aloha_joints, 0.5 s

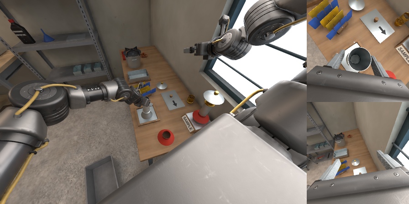R joints 4 146 -24 144 -12 -41 -27, 453 -507 476, 84 -33 -42, -34 -94 5, 110. L joints 90 -17 -115 71 -36 -7 -63, 529 -237 154, 25 -50 -83, -89 -45 0, 76. Torso joints 827. Base. Camera 116 -41 698, 55 -34 -77, -53 -85 0
[1.577, -0.305, -2.007, 1.237, -0.626, -0.130, -1.094, 0.69, 0.061, 2.547, -0.426, 2.505, -0.206, -0.711, -0.469, 1.00, 0.827, 0.000, 0.000, 0.000]

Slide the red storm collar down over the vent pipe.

[1.649, -0.136, -1.966, 1.606, -0.665, -0.282, -0.998, 0.81, 0.064, 2.543, -0.429, 2.503, -0.205, -0.710, -0.473, 1.00, 0.827, 0.000, 0.000, 0.000]
